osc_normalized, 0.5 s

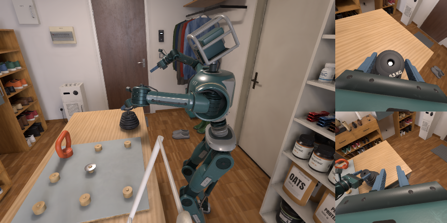R 444 -311 374, 82 1 -57, 0 -100 -1, 30. L 581 -82 160, 69 -40 -61, -50 -87 0, 76. Base. Camera 130 967 632, 14 -90 -42, -99 -15 -1

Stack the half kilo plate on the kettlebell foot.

[0.000, 0.000, 0.000, 0.000, 0.000, 0.000, 0.46, 0.000, -0.004, -0.199, 0.000, 0.000, 0.000, -0.11, 0.000, 0.000, 0.000]
